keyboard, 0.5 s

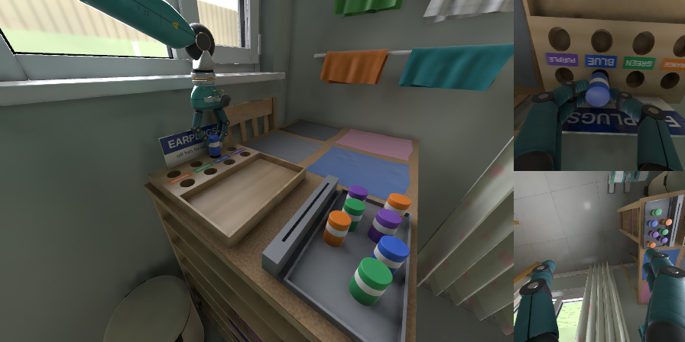R 418 -187 -60, 0 100 0, -70 0 72, 126, tips 0 -75 146, 12 74 147, -12 74 147. L -135 189 497, 0 100 1, -64 0 -77, 26, tips 0 22 145, 12 -22 146, -12 -22 147. Base. Head 46 31. Camera 278, 0 52 85, 100 0 0

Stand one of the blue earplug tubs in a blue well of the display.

L> d1 f3 s4 j1 x15
